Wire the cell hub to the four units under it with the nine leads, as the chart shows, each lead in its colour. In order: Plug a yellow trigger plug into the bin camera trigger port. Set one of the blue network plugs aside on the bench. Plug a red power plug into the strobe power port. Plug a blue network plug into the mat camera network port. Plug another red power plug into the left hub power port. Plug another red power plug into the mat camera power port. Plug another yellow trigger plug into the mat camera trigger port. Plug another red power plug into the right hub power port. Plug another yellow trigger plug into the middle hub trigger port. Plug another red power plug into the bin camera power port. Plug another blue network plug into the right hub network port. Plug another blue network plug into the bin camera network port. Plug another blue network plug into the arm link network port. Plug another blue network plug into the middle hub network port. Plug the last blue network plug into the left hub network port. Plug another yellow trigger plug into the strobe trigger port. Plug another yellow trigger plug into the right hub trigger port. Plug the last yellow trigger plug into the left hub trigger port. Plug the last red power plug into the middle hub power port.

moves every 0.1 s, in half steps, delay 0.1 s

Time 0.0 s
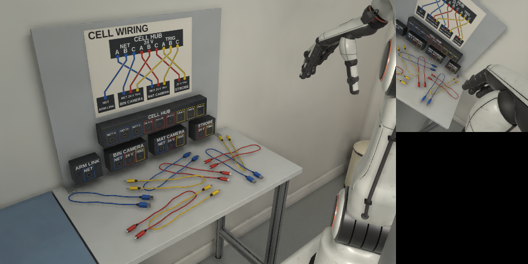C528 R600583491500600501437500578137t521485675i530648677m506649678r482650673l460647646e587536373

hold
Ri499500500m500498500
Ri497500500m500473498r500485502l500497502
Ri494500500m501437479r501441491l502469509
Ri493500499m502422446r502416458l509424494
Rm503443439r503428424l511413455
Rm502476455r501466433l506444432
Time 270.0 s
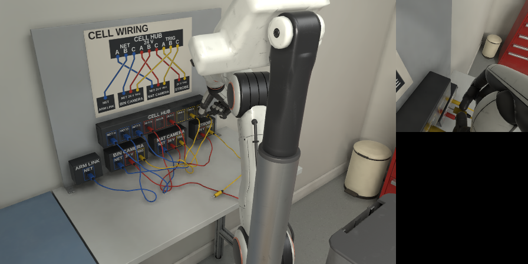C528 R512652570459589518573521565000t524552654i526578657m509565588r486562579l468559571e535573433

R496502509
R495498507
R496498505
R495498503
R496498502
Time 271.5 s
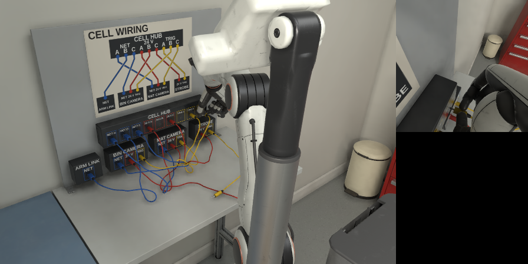C528 R510652574459590517574521564000t523553654i526578657m509564589r485561579l468559572e534576437

R491494505495506496500
R491496505
R491496505
R489496505
R488496508
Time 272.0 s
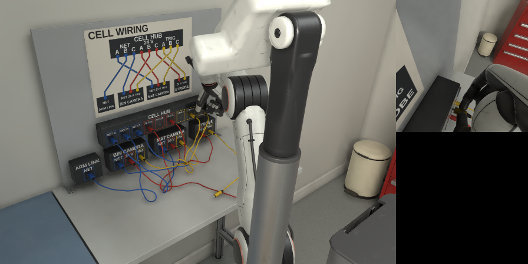C528 R509652574462591516576521561000t523553654i526578657m509564589r485561579l468559572e533577439

R487496509
R485496510502500499500
R487496509
hold
hold
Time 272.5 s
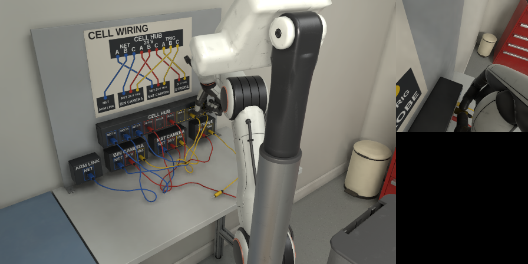C528 R508652575462591517577521561000t522553654i526579657m509564589r485561579l468559572e532578441

hold
R493496504t503512495i503488494
R498496501t500499500i500499500l500500501
R498494501i500501500l500500501
R497492499t500498500i499502500l501500500
R501484493t500498500i499502500l501500500
R509470486t500497500i499502499
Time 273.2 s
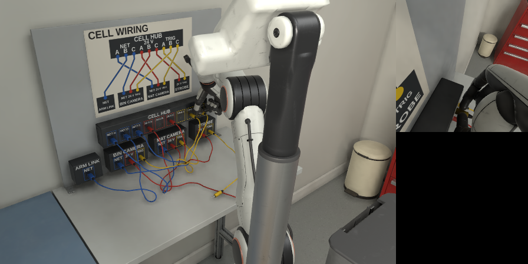C528 R508650576462591516576521561000t522551654i526582658m509564589r485561579l468559572e532578440

R523460470500498500500t501493500i499508499m500499506r500498505l501498503
R537458454500494500500t502495500i499507499m500499508
R556466433502480499500m500499508r501498510l501497508
R565480417504464498500m499500509r501498507l501499504
R557490405504452500500t501500500i500499500m499500508r500500505
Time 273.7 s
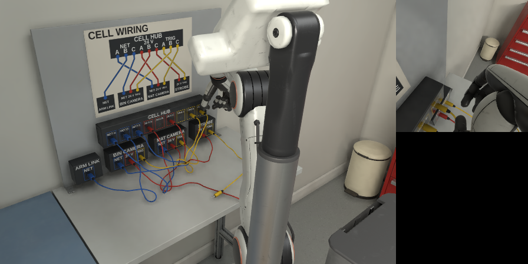C528 R520642561461591513566519573009t524545654i525589657m509562598r486558588l469556579e539568423

R538496404504450500500i500499500m500500503r500500503l501500502
R525498400504450500500m500500503r500500503
R513498399505450502500m500500503r500500503l500500502
R507498395505450502500m500500503r500499502l500500502
R504498394504450503500r500499502l500500502
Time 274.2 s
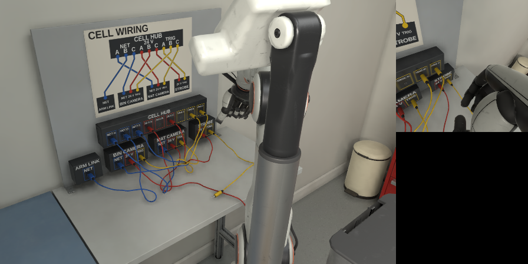C528 R526642533458591499526513596009t524545654i525588657m509562605r486558593l469556581e544562399

R504496394504448503500l501500502
R504498394504446503500l501500502
R504500394504446503500
R503512397504442503500l500499501
R501530414502442504500
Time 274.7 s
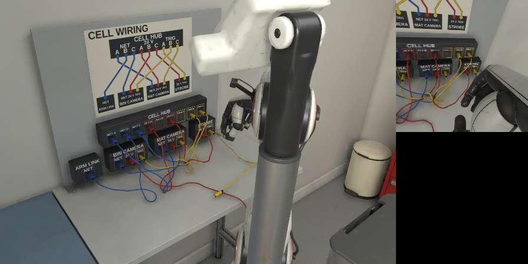C528 R527642507462591487482506598008t524545654i525588657m509562605r486557594l470556584e542562385

R499568451500442504500
R499602485498440505500
R498622501497440508500
R497622504499446507500
R497622499501458506500
